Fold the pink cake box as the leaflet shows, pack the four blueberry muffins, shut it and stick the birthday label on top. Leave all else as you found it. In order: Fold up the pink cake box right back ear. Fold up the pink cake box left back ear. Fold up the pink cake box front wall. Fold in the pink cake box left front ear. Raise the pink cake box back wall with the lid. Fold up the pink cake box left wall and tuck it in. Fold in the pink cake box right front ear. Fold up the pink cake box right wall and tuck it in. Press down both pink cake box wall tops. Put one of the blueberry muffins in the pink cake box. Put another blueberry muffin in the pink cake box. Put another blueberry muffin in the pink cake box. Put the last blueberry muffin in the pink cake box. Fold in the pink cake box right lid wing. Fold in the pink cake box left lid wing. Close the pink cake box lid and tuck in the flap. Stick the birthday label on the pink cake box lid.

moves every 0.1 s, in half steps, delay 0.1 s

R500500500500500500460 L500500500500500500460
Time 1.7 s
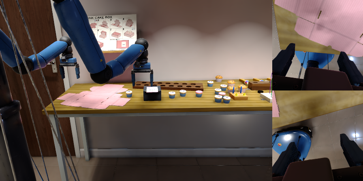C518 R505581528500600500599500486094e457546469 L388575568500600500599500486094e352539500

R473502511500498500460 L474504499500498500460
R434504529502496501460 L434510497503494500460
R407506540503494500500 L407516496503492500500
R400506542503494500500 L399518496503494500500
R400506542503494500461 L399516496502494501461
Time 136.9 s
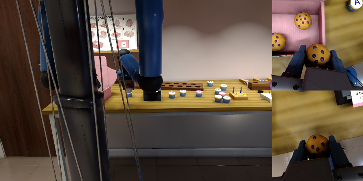C518 R484589543504593537599500488048e512553449 L429589562527585546586500449050e407547456

B501521501
B501531501
B501540501
B501546501
B501550501
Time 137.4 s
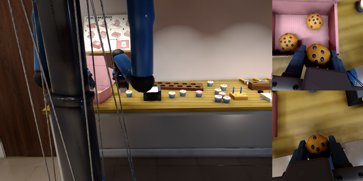C518 R467589549504593537599500489048e495553456 L412589568527585546586500449050e390547462

B501552501
B501551501
B501550501
B501546501
B501541501
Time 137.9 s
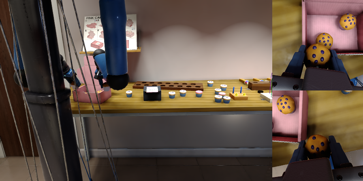C518 R443590558504593537599500489048e469553466 L388590577527585546586500449050e364547472

B501534501
B500526501
B500516500
hold
hold
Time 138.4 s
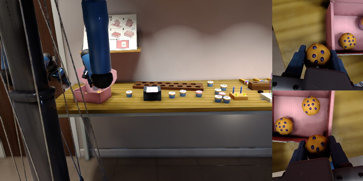C518 R428590564504593537599500489048e458553470 L373590582527585546586499450050e353547476

hold
hold
hold
hold
hold
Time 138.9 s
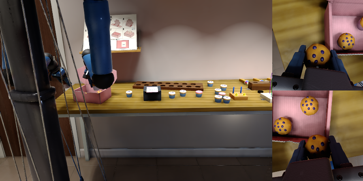C518 R429590563504593537599500489048e458553470 L374590582527585546586500450050e353547476

hold
hold
hold
R490496528500516500500
R477498556500530500500
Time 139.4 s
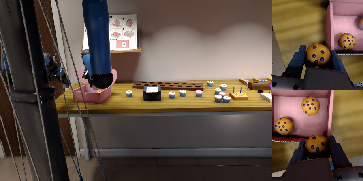C518 R428589565505593537599500484048e457553473 L375589582527585546586500450050e353547476

R476520560500530500500
R480550549500526500500
R491576526
R498590506500504500500
R501580496
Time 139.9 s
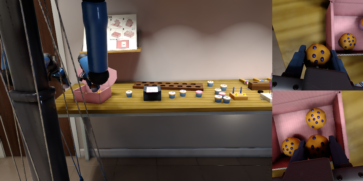C518 R424602576512593535594500467048e452552483 L374590582527585546586500450050e353547476

R501558496
R501536498
R500522500500500500520
R500510500
hold
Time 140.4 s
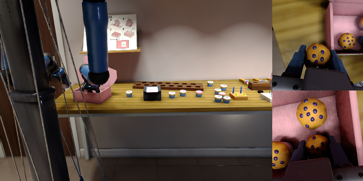C518 R424614576513593535594500466048e452552483 L374590582527585546586500450050e353547476

hold
hold
R498500499
R498496499 L506498502
R500478500 L539498519500494500500
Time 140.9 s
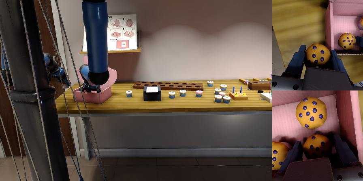C518 R424614575513593535594500466068e452552483 L375589582527585546586500450050e353548476

R500456500 L573496537500488500500
R502430501 L589496546500486500500
R506412499 L591496547500486500500
R524416494499500502500 L591496544500488500500
R548432486497500500500 L588500542500488500500
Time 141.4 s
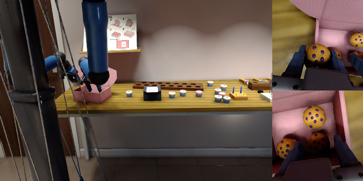C518 R426595575512593535594501467068e452552482 L398589594521585549592500460050e349552495

R573454478494500501500 L574522536500488500500
R589474475493500502500 L556550526500492500500
R597484471493500502500 L530578514
R594484472494500501500 L507590504
R594484472494502501500 L497580497
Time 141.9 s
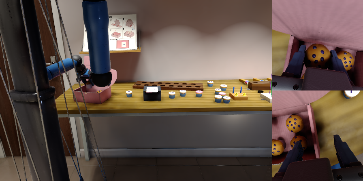C518 R447588569510595530594501467068e457553474 L411602600517585550594501466050e354553505

R587486474494502501500 L495558496
R554492482 L497536497
R519498495 L498522499500498500518
L498512499
hold
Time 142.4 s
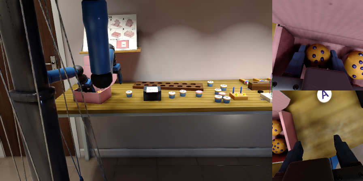C518 R462585564510596528594500466068e457553472 L410614600517585550594501467051e354553505

hold
hold
hold
L500496500
L500478500
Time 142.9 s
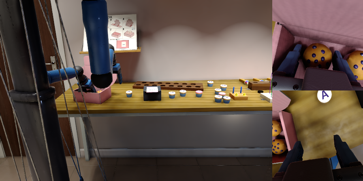C518 R462585564510596528594500466068e457553472 L410613599517585550594501467068e354553505

L500456500
L500430500
L496414499
L479418488493500502500
L459436474486500504500
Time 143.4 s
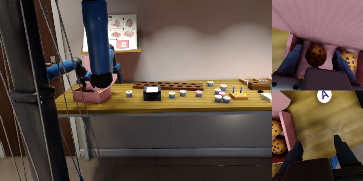C518 R462585564510596528594500466068e457553472 L408596598517586549594500467068e353553504

L438466459482500506500
R498498499 L421492448478500508500
L415500442477500509500
L420502446478500508500
L450502466486500504500
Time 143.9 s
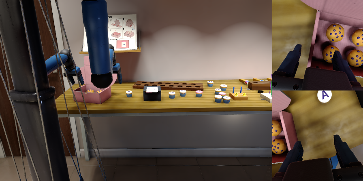C518 R461585564510596528594500466068e457553472 L387591584511595530594500466068e350552495

hold
hold
hold
hold
hold
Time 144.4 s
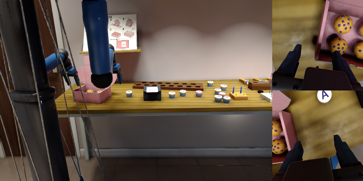C518 R462585564510596527594500466068e457553472 L386591584511595529594500466068e350552494

L496500499
hold
hold
L500498500
hold
hold
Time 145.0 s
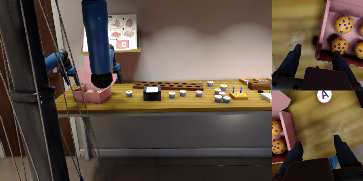C518 R462585564510596528594500466068e457553472 L386591584511595529594500466068e350552494

R503500513499500502460 L506502505499500502466
R508500525496500502460 L512504510
R511500530496498502460 L514504512
R510500532496498502460 L513510513
R508500530496500502460 L509532508
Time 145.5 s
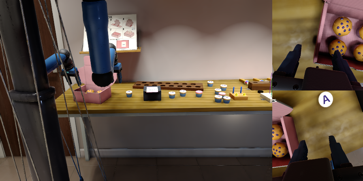C518 R464585570508597525594500467034e457553479 L388593586510595529594500466054e351552497

R508500530495500503466 L502556501
R509504542496500515500 L498566499
R513506560498500527500 L498562499
R520506576495498527500 L501536498
R522506583491496524500 L500512500
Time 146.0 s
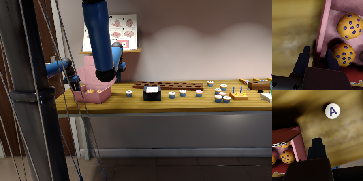C518 R467587584493598521593514467000e461550496 L388607586510595529594500466034e351552496

R497504576490498518500
R473500558494500510500
R474498531497500503500
hold
hold
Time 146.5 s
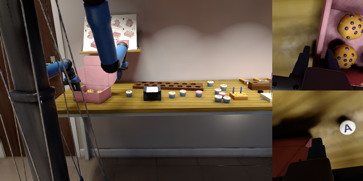C518 R464587597484598515592520467000e463544511 L388607586510595529594500466034e351552496

L503498500501498498466
R500500500
L500500500500500500500
hold
hold
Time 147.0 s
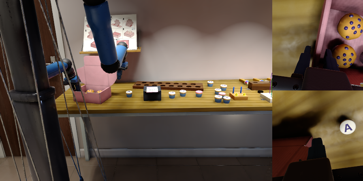C518 R464587597484597515592521467000e463544510 L388607586510595529594500467014e350552496

hold
R499500494
R491500477504500501500 L501506498
R479498456507500501500 L500512497
R473498449511502499500 L498518496
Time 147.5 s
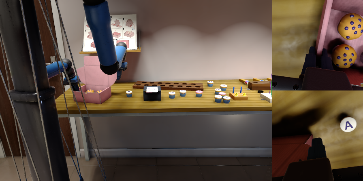C518 R462587592483597518592522468000e461547504 L389607586510595529594500467013e350552496

R470500452514504499500 L498524496
R462500458517504498500
R454500467519504495500
R447498482516504490500
R443494497513504485500
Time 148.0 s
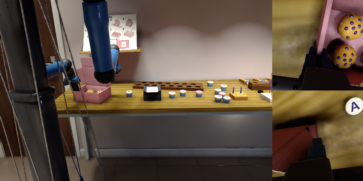C518 R450587582491593535592521468000e457552485 L389607586511595530594500466013e351552496

R444492511508502478500
R448492519503502471500
R449492530502502473500
R451494540505500478500
R458496551509500486500
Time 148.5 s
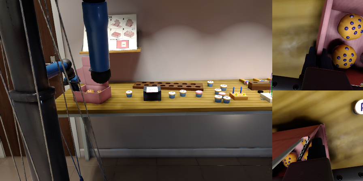C518 R437585588513591540594501467000e452551490 L389607586511595530594500467013e351552496

R468498557509500492500
R483498551
R495500537
R501500521
hold
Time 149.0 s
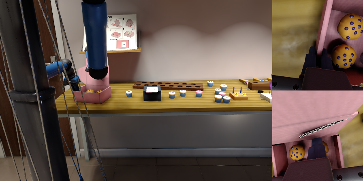C518 R433584597515589543594500467000e449549498 L389607586511595530594500467013e350552496

hold
R501502506
hold
R501502506
hold
R501502506
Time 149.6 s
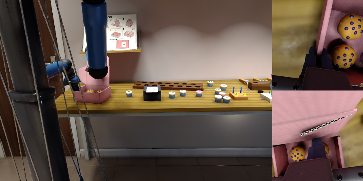C518 R433584598515589543594501467000e449549499 L389607586511595530594500467013e350552496

hold
hold
R501502506
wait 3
R503502466
R506502427
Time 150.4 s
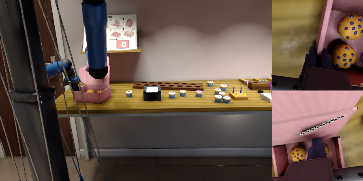C518 R434584593515589543594501467000e449549496 L389607586511595530594500467013e350552496

R513502412497500500500
R518506413493500502534 L498524496499500502517
R518526419486500504500 L500512497
R515548429482500506500 L498502499
R508564452482500506500 L500498500
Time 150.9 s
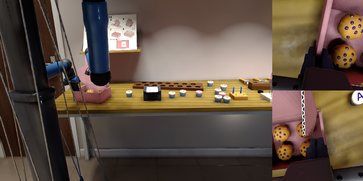C518 R438591572511593534594501467026e455553478 L388608586510595529594500467030e350552496

R505572473486500504500 L502492501
R502576486
R499570494 L500490500
R500544497 L499456502
L496424507498500499470
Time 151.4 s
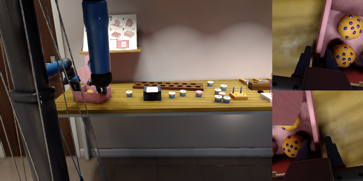C518 R438607569510595529594500467034e456553475 L388603586510595529594500467030e350552496

L484426531494500498500
L470448555490500494500
L461466575488500493500
L458476582485500493500
L460482586485502493500
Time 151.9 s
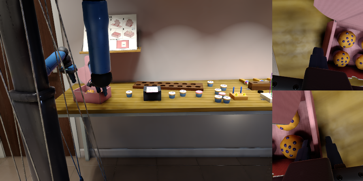C518 R438607569510595529594500467034e456553475 L380589604516597519594491467000e357553514

L467484587485502493500
L487490588482502493500
R500500500 L511496584481502495500
L539500559484502497500
L555500530488500498500
